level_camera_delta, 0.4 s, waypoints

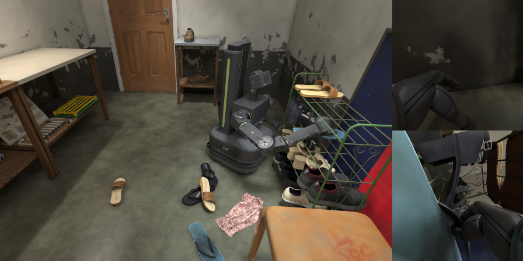R 762 649 1087, 61 73 30, 9 -43 90, 0, tips 12 37 103, 16 43 105, 4 42 104, -10 40 101, -23 41 92. L 891 1069 1495, 32 85 -43, -94 22 -26, 78, tips 13 7 104, 17 -83 106, 3 -86 105, -11 -86 102, -23 -82 89. Base. Camera 1166, 0 53 85, 100 -1 0

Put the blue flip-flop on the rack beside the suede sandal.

R500500500500500500500t500497500i501503500m500503500r500504500l500503500 L505454430504517518501t500500500i500496499m500499500l499497498 B500500500
